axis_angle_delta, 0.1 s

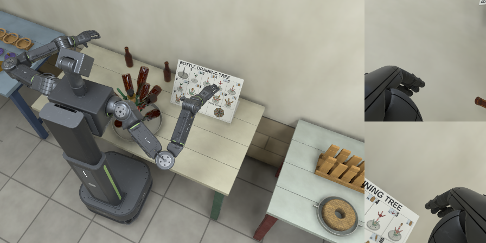R 389 -538 339, 52 -17 -84, 80 -26 55, 81, tips 12 -10 103, 17 88 105, 4 89 105, -10 90 103, -24 88 86. L 509 243 358, 62 -3 -79, -59 64 -49, 81, tips 13 11 103, 17 -89 104, 3 -90 105, -10 -90 102, -24 -88 86. Base. Camera -655 -807 1727, 50 21 -84, 36 -93 -1

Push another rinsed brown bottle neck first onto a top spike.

right position: 0.0 0.0 0.0; thumb: 0.0 0.0 0.0; index: 0.0 0.1 0.0; middle: 0.0 0.0 0.0; little: 0.0 0.0 0.0
left position: 0.0 0.0 0.0; thumb: 0.0 0.0 0.0; index: 0.0 0.0 0.0; middle: 0.0 0.0 0.0; little: 0.0 0.0 0.0
base: 0.4 0.8 -0.4
